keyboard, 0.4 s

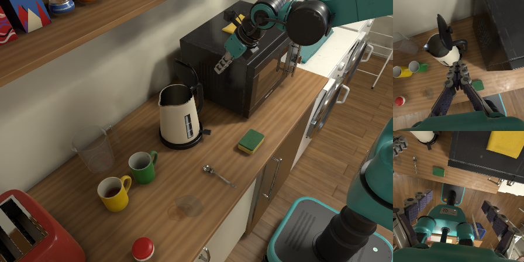R 265 361 843, 0 100 0, 62 0 78, 116. L 54 506 733, -39 85 36, 68 0 73, 0. Camera 846, -3 74 68, 100 4 0

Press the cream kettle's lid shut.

L> a42 f15 w53 i1
